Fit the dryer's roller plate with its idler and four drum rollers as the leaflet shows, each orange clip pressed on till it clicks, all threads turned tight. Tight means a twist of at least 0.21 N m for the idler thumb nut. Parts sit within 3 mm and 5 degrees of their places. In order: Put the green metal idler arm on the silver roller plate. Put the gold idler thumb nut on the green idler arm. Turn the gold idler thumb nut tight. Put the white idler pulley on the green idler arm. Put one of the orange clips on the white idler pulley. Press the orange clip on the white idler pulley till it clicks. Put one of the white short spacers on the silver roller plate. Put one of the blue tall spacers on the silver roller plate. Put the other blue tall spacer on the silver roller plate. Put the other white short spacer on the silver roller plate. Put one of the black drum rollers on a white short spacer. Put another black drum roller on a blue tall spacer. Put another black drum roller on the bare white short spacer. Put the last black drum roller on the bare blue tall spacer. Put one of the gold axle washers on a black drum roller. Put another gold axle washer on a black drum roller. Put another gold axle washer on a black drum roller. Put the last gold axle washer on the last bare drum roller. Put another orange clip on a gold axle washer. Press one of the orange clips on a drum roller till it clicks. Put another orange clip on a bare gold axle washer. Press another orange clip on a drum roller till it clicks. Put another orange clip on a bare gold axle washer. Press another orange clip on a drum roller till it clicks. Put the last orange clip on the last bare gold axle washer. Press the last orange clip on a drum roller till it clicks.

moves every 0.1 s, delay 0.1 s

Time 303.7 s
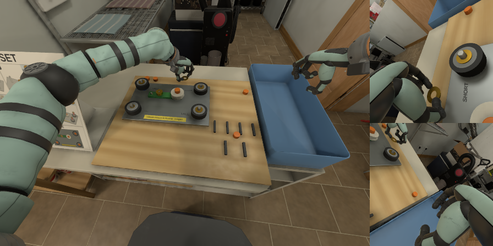C555 R575567322500600500479500598021t513516590i514563591m505537562e627530241 L497598371499600501428500431012t514478591i514445592m505462554e427550307 E507542

L489483452499475499500
L483486453499475500500
L476488457499475501500
L469490461499476501500
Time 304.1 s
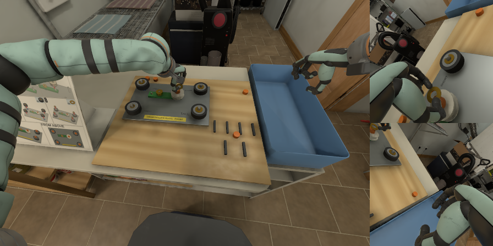C555 R575567322500600500479500598021t513516590i514563591m505537562e626531241 L491591350500600501459501409012t514478591i514445592m505462554e413537303 E507542

L463492467499475500500
L457493475499475500500
L453494482499475501500
L450497489499475502500
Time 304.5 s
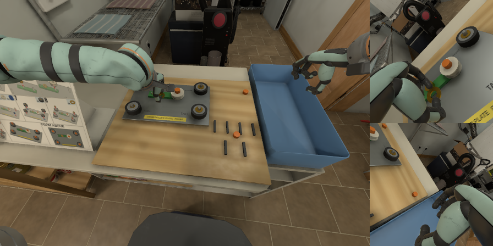C555 R575567322500600500479500598021t513516590i514563591m505537562e627531241 L474589338501600501496501400012t514478591i514445592m505462554e402530296 E507542

L450500495499475501500
L452504499499475501500
L460506502500475502500
L473507503500475501500e504495501
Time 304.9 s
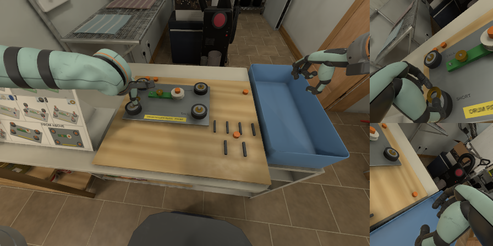C555 R575567322500600500479500598021t513516590i514563591m505537562e627531242 L453590336501600500533500406012t514478591i514445592m505462554e393527288 E507542

L485505502500480501500e508496506
L494501501
L499499500500498501500
hold
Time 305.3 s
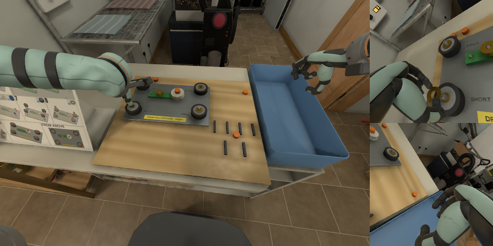C555 R575568323500600500479500598021t513516590i514563591m505537562e626531242 L447593337500600500553500415012t514478591i514445592m505462554e393527288 E507542

hold
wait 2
L500499500
L500499501
L500499500
